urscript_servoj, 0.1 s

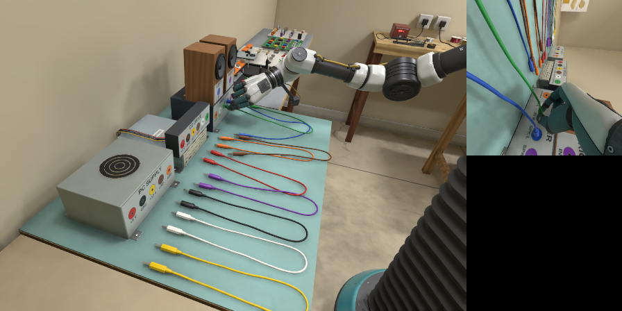R joints 33 35 65 73 -46 -111, 656 -474 56, 76 -32 -57, 44 90 7, 0, tips 17 38 123, 17 57 125, 7 44 69, -9 40 61, -21 39 55. Torso joints 338. Base. Camera 776 351 464, -13 -80 -59, -99 12 6
servoj([0.5787, 0.6102, 1.1270, 1.2665, -0.8010, -1.9426])
rq_move(255)
set_thumb([0.017, 0.038, 0.123])
set_index([0.017, 0.057, 0.125])
set_middle([0.007, 0.044, 0.069])
set_ring([-0.009, 0.040, 0.061])
set_little([-0.021, 0.039, 0.055])
set_torso([0.338])
set_base([0.000, 0.000, 0.0000])

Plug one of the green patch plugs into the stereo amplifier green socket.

servoj([0.6009, 0.6071, 1.1005, 1.2695, -0.8003, -1.9629])
set_thumb([0.018, 0.066, 0.110])
set_index([0.021, 0.031, 0.111])
set_middle([0.007, 0.044, 0.067])
set_ring([-0.010, 0.040, 0.059])
set_little([-0.021, 0.039, 0.054])
